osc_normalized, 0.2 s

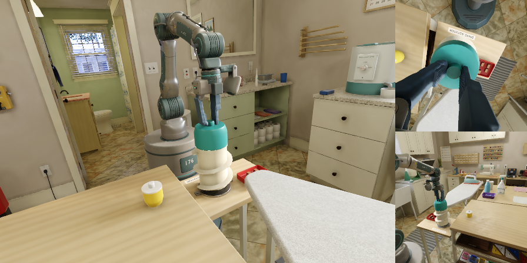R 482 -129 275, 0 0 -100, 25 97 0, 30. Camera 947 -611 481, -71 62 -34, 68 73 -9

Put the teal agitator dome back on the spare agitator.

[-0.003, 0.002, -0.019, 0.000, 0.000, 0.000, 0.56]
